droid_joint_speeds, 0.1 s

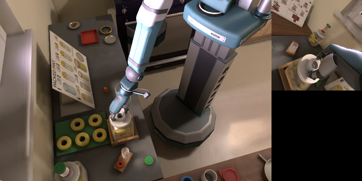R joints 0 61 100 -18 0, 638 19 954, 0 0 -100, 100 1 0, 33, tips 17 13 125, 13 78 126, 6 44 69. Torso joints 870. Base. Camera 868 432 1828, -36 -44 -82, -76 65 -2

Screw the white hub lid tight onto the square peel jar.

[0.00, -0.01, 0.01, -0.01, 0.00, 0.66, -0.092, 0.033, -0.001, 0.088, -0.026, 0.000, 0.000, 0.000, 0.000, 0.000, 0.000, 0.000, 0.00]
